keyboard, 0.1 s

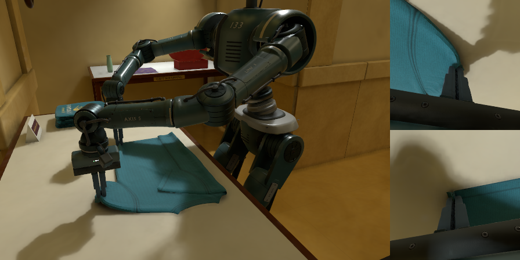R -296 447 998, -1 100 1, 92 0 39, 4. L -253 431 637, -1 100 1, -93 -1 -37, 2. Base. Camera 465, 0 37 93, 100 1 0

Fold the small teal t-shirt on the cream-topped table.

R> d1 r2 x4 L> d3 r9 w1 x2
